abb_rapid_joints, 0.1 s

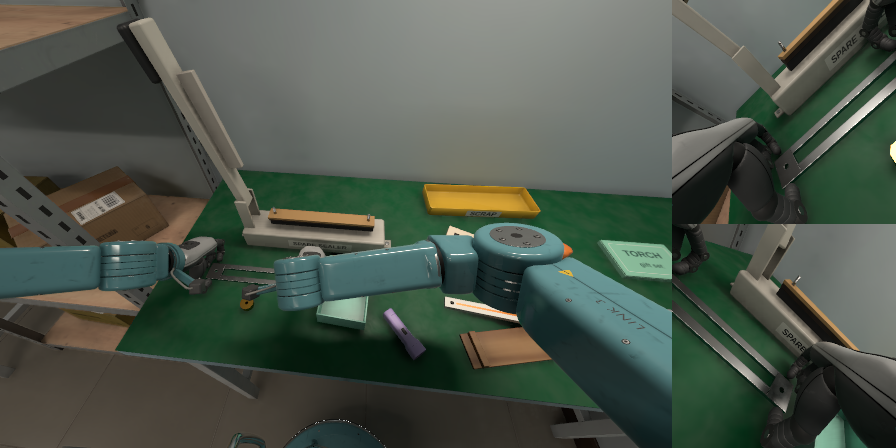R joints 74 0 -98 96 29 -93 102, 435 73 -3, 0 0 -100, 100 -5 0, 30, tips 16 16 107, 16 78 108, 6 44 66. L joints 94 69 -122 123 25 -48 83, 448 297 -3, 0 0 -100, -100 5 0, 30, tips 16 -15 107, 16 -78 108, 6 -44 67. Torso joints 280. Base. Camera 157 4 512, 66 3 -75, 5 -100 0
T_ROB_R: MoveAbsJ [74.1,0.2,-98.3,95.9,28.6,-92.9,102.5], vmax, fine, tool0;
T_ROB_R: g_MoveTo 30.3;
T_ROB_R: Set_thumb [15.6,15.7,107.3];
T_ROB_R: Set_index [15.9,78.0,107.7];
T_ROB_R: Set_middle [6.1,43.9,66.5];
T_ROB_L: MoveAbsJ [94.3,69.0,-121.7,123.1,24.5,-48.2,82.7], vmax, fine, tool0;
T_ROB_L: g_MoveTo 30.4;
T_ROB_L: Set_thumb [15.5,-15.4,107.3];
T_ROB_L: Set_index [15.9,-77.9,107.7];
T_ROB_L: Set_middle [6.5,-43.7,66.8];
Set_torso [279.6];
Set_base [0.0,0.0,0.0];

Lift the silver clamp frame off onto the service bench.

T_ROB_R: MoveAbsJ [74.1,0.2,-98.3,95.9,28.6,-92.9,102.4], vmax, fine, tool0;
T_ROB_R: g_MoveTo 30.8;
T_ROB_R: Set_thumb [15.4,15.1,107.5];
T_ROB_R: Set_index [15.6,78.9,107.8];
T_ROB_R: Set_middle [6.1,43.4,72.9];
T_ROB_L: g_MoveTo 29.7;
T_ROB_L: Set_thumb [15.2,-15.7,107.2];
T_ROB_L: Set_index [15.6,-78.7,107.7];
T_ROB_L: Set_middle [6.5,-43.2,72.7];
